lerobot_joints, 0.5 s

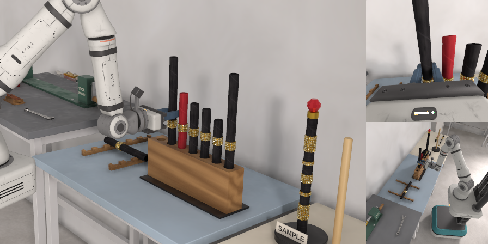R joints 46 38 135 -28 -84 3, 520 -324 228, 95 -30 0, -30 -95 0, 24. Torso joints 488. Camera -929 -1235 720, 82 50 -29, 53 -85 3
{"j1.pos": 45.9, "j2.pos": 37.8, "j3.pos": 135.4, "j4.pos": -28.5, "j5.pos": -84.0, "j6.pos": 3.2, "grip.pos": 22, "t1.pos": 487.9}

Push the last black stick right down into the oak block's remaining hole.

{"j1.pos": 46.1, "j2.pos": 37.8, "j3.pos": 135.9, "j4.pos": -28.6, "j5.pos": -84.3, "j6.pos": 2.8, "grip.pos": 35, "t1.pos": 487.7}
